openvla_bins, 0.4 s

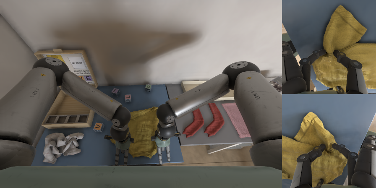R 107 287 624, 1 62 79, 20 77 -61, 17, tips 0 -18 145, 23 98 134, 0 16 146, -23 100 131. L -87 295 619, 0 61 79, 17 -78 60, 19, tips 0 21 145, 23 -102 130, 0 -16 146, -23 -103 129. Base. Head 0 52. Camera 1509, 0 -61 -79

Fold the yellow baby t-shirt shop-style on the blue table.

128 128 129 128 128 128 0 128 135 126 128 120 134 128 119 125 128 120 135 128 128 128 128 128 128 0 128 119 125 128 136 135 128 139 124 128 135 134 128 128 128 128 128
